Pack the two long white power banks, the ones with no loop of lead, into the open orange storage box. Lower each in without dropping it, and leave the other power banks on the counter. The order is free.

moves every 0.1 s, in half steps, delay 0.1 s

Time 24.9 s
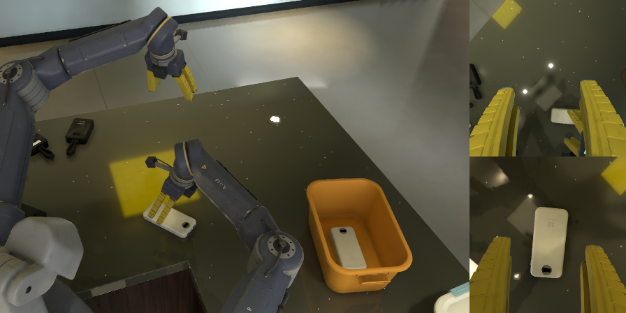C542 R469760485472595516550500587099e534710404 L468698537510595530595500468089e385667490

R499544512
R499548508
R500546504
R500536502
R500530500
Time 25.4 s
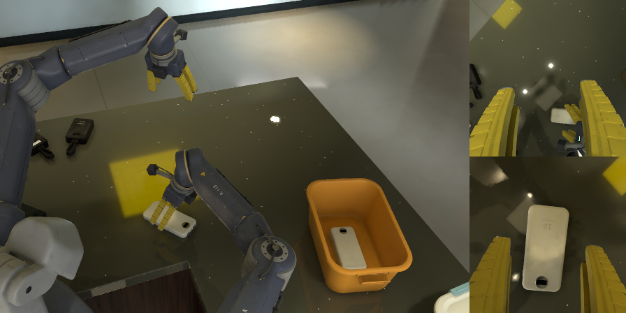C542 R468771487471595516549500587099e531716405 L468698537510595530595500468089e385667490

R500524500
R500516500
R500506500500500500460
R500500500500500500460
R500498500500500500460
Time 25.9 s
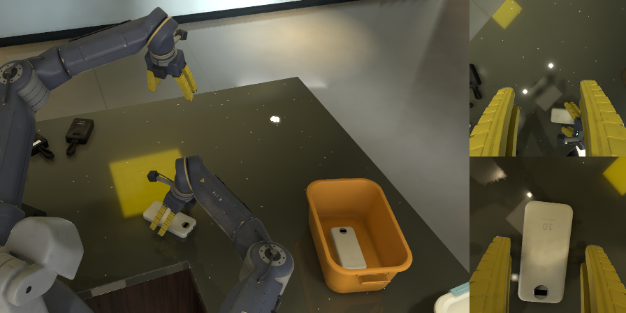C542 R468777487472595516549500587099e531719405 L468698537510595530595500468089e385667490

R500498500500500500460
R500500500500500500461
hold
hold
R500502500
